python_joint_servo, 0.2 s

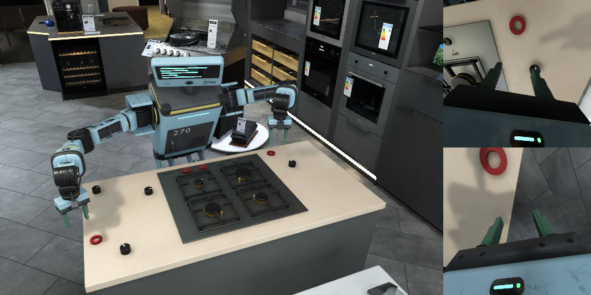R joints 115 68 -79 60 -95 95 -28, 516 -630 917, -1 -1 -100, 33 -94 1, 62. L joints 144 71 -101 119 -77 97 22, 420 350 998, 0 0 -100, 44 90 0, 61. Torso joints 377. Base. Camera 1673 -565 1812, -79 38 -49, 43 90 0
right.servo_j([2.003, 1.194, -1.381, 1.044, -1.666, 1.663, -0.497])
right.gripper.move(0.062)
left.servo_j([2.519, 1.242, -1.762, 2.079, -1.339, 1.693, 0.384])
left.gripper.move(0.061)
torso.move(0.377)
base.move(0.000, 0.000, 0.000)

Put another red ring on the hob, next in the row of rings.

right.servo_j([2.003, 1.195, -1.381, 1.049, -1.666, 1.663, -0.493])
left.servo_j([2.518, 1.242, -1.763, 2.077, -1.339, 1.693, 0.382])
base.move(-0.005, -0.025, 0.085)
